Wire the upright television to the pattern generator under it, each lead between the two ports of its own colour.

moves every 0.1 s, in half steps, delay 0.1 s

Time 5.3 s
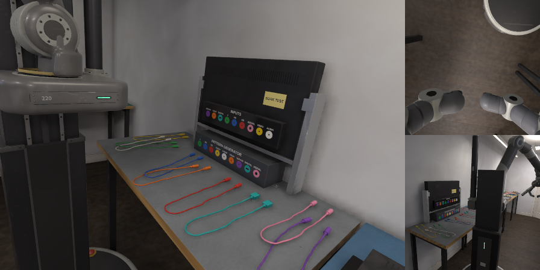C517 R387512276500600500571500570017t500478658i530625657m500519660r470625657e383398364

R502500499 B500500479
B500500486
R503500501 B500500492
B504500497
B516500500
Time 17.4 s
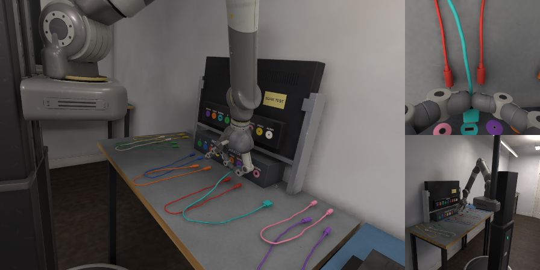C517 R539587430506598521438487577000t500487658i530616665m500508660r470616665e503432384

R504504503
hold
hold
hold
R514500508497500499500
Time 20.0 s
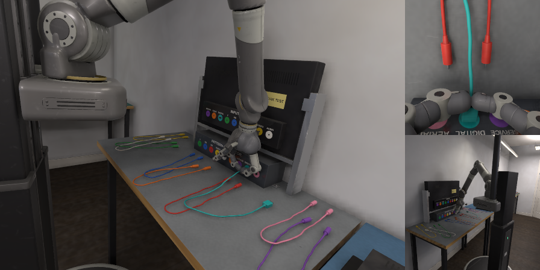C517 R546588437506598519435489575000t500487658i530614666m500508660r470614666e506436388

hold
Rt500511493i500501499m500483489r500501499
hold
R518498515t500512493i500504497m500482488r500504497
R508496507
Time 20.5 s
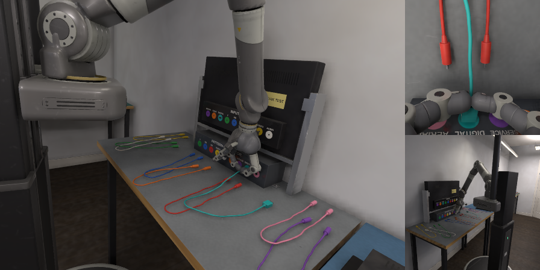C517 R546588437506598519435489575000t500487658i530612668m500508660r470612668e506436388

R498496501t500513492i500503498m500480487r500503498
R499498498499498498500
Rt500514491m500479486
R500498500
Rt500515490i500499500m500477484r500499500
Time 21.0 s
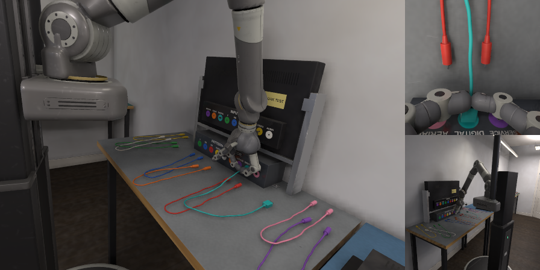C517 R545588437507598519434490575000t500487658i530614666m500508660r470614666e505435389

Ri500499500r500499500
Rt500510493i500503498m500484489r500503498
Rt500501497i500509493m500498496r500509493
Rt500494499i500511491m500508499r500511491
Rt500493500m500510500
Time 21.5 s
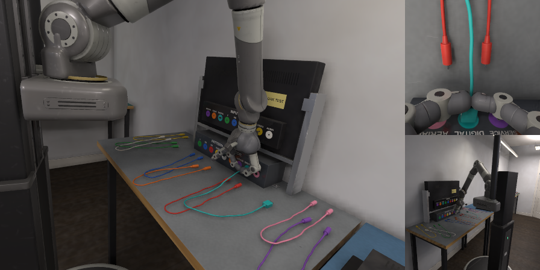C517 R545588437507598519434490575000t500486658i530619662m500508660r470619662e505435389

Rt500493500m500510501
Rt500496501m500504501
Rt500499500
hold
Rt500501500
R497494499
R492480493
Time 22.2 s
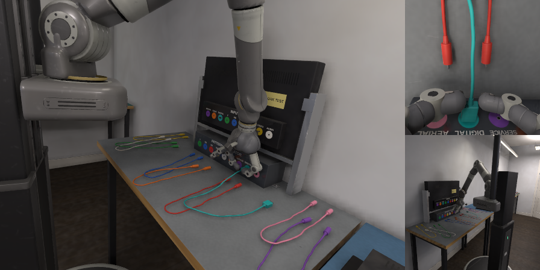C517 R545588436507598519434490575013t500480658i530625657m500517660r470625657e505434388

R484464484
R470454475
R455448477503500501500t500498500m500502500
R440454503505500502500
R430466530507500501500
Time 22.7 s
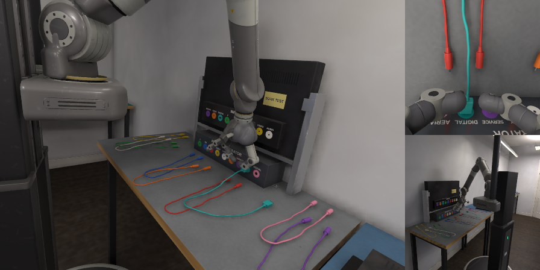C517 R539578432507598519434490575013t500481658i530625657m500518660r470625657e498425383

R426488548509500500500
R427508554510500501500
R432528551510502501500
R441540546507502501500
R453538535507500501500
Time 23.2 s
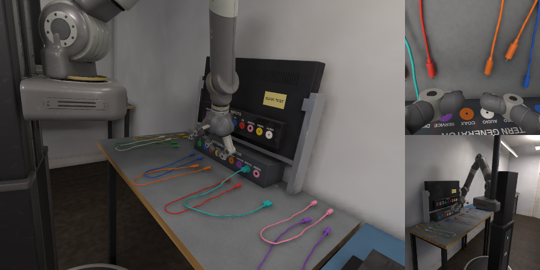C517 R519576444507596527435484574017t500479658i530625657m500519660r470625657e493420391

R466528526
R482514512
hold
hold
hold
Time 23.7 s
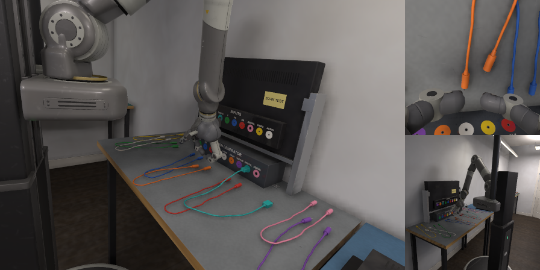C517 R512583450507595530435481574017t500479658i530625657m500519660r470625657e495423400

R492526493502500499500
R484552491
R486558492500502500500
R493548495e528540521
R495536496e522532511
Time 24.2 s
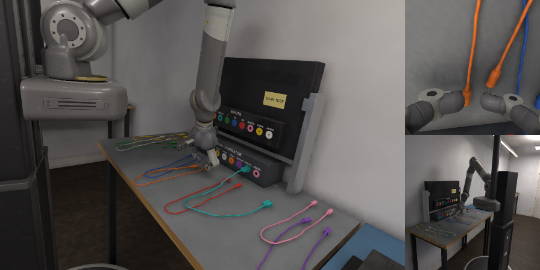C517 R509593449507595531435481574017t500479658i530625657m500519660r470625657e501432406

R499522498e512520509
R500510500e504510507
Re502504503
Rt500499501
hold
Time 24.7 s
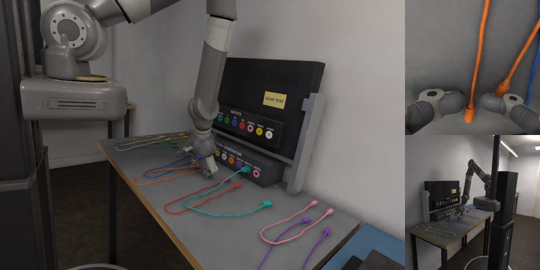C517 R509597448508595531436481574016t500479657i530625657m500519660r470625657e502434407

Rt500504501m500496500
Rm500495500
Rm500495500
Rt500503501m500495500
Rt500503501m500495500
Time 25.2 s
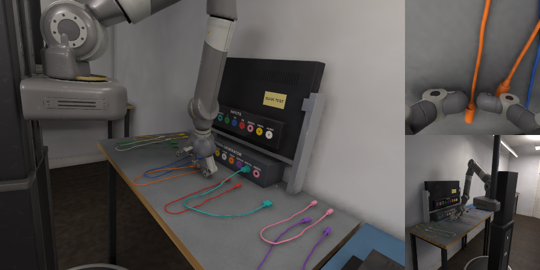C517 R509597448508595531435481574008t500483657i530625657m500515660r470625657e502434407

Rt500503501m500495500
Rt500504501m500495500
Rt500504500m500496500
Rt500504500m500495500
Rt500504500m500494500
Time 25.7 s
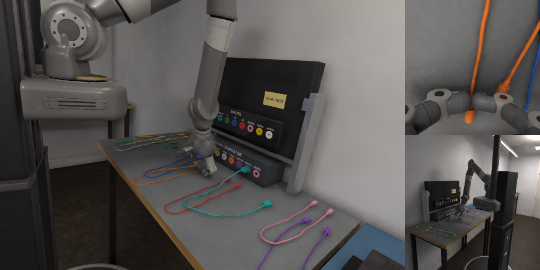C517 R509597448508595531435481574000t500488658i530625657m500508661r470625657e503434407

Rt500504500
Rt500504497i500499501m500492495r500499501
Rt500513491i500494505m500479485r500494505
R498504501t500520485i500493506m500468474r500493506
R498500501t500522483i500492506m500466470r500492506
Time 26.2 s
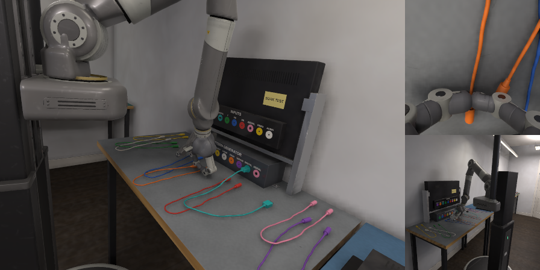C517 R509597448508595531435481574000t500488658i530622660m500507661r470622660e502434407

R498490501t500522484i500492506r500492506
R497476499i500492506r500492506
R494460494t500519486i500492505m500470475r500492505
R492450493t500516489i500492505m500474480r500492505
R493452495t500513492i500492505m500478485r500492505
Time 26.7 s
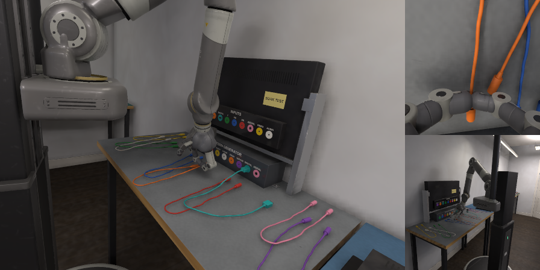C517 R508589448508595531436481574000t500489658i530608669m500507661r470608669e498427403

R496460497t500512492i500492505m500480486r500492505
R497476499t500512492i500492505r500492505
Rt500511493i500492504m500481487r500492504
Ri500495502r500495502
hold
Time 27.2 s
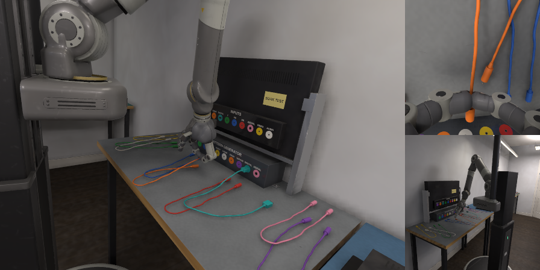C517 R507583447508595531436481574000t500488659i530597675m500507662r470597675e494422400

Ri500498501r500498501
hold
R514496497499502498500
R535490490498506492500i500499500r500499500
R550494486496508489500
R554508491496510489500
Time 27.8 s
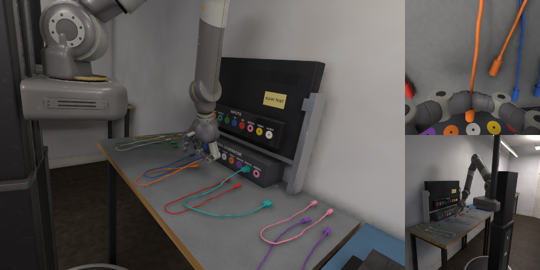C517 R514582445513595529437485577000t500488659i530594677m500507662r470594677e493421402

R550522500495508491500t500513492m500480486
R537530509
R519526510t500515491m500477483
R507512505i500499500r500499500
Rt500512492m500480486
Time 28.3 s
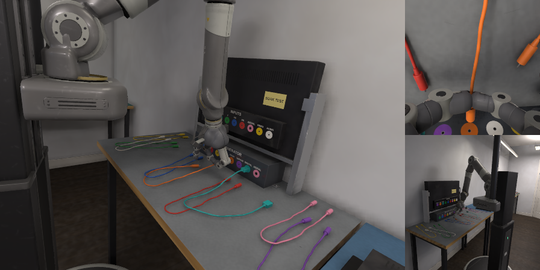C517 R522588446518595526440489579000t500489659i530594676m500507662r470594676e496426409

Rt500511493m500481487
R497500499i500501500r500501500
hold
hold
hold
R508498507502500499500
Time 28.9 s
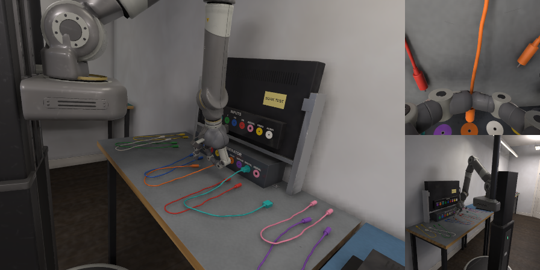C517 R522588446518595526440489579000t500489659i530594676m500507662r470594676e495426409

R517496511
R522498515
R524500519
R519502517
R513502511
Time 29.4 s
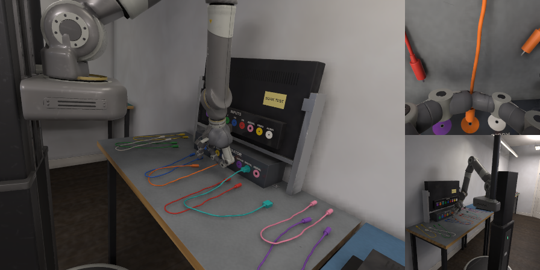C517 R527588450518595527440489579000t500489659i530594677m500507662r470594677e497428409

R509502509
R508500507
R509500509499498498500
R510498510501496497500t500513492m500479486
Rt500515490m500476482
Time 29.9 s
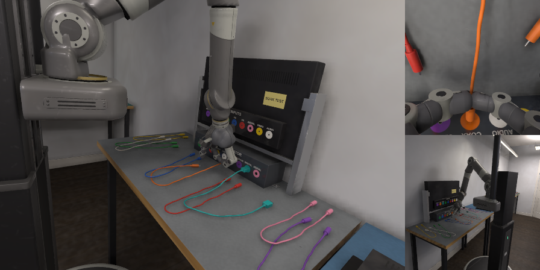C517 R529588452518595527439490579000t500489659i530594677m500507662r470594677e497428410

Rt500517488m500473479
Rt500519487m500470476
R507498508t500521485m500468473
R507498508500498500500t500522483m500465469
R512500509500494500500
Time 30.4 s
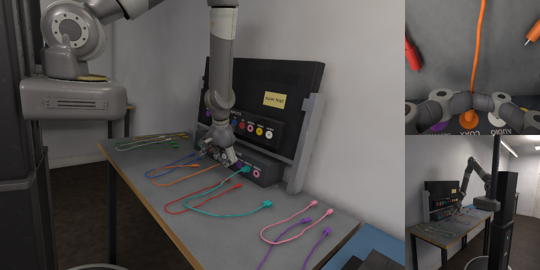C517 R529588452518594527438489578000t500489659i530594677m500507662r470594677e497429410

R518500513502492499500
R524498514
R522498515
R520496519m500465470
R518496520501498497500
